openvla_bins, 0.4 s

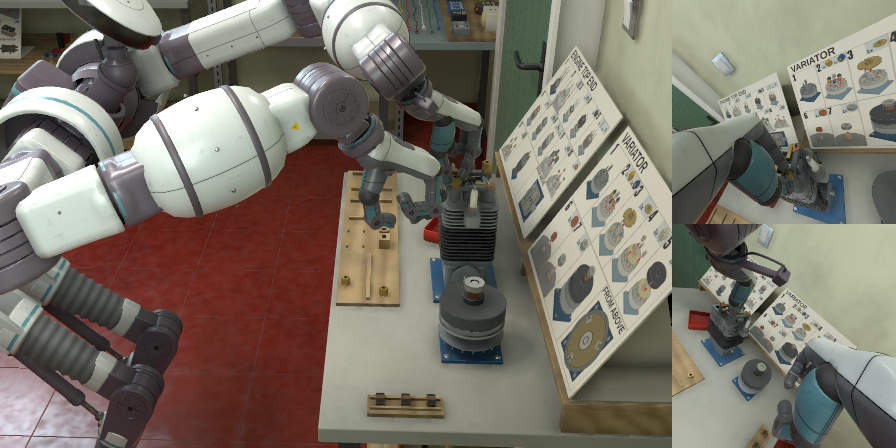R 99 3 1227, 1 87 50, 96 -16 25, 9, tips 24 37 133, 26 79 135, 9 54 93. L 210 -91 1477, 5 85 52, -85 31 -43, 2, tips 22 -44 153, 24 -75 155, 9 -56 87. Base. Camera 896, -1 -87 -49

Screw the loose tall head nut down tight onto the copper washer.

128 128 128 128 128 128 19 128 128 128 128 128 128 128 128 128 128 128 128 128 128 128 17 129 138 130 127 117 130 128 128 128 128 128 128
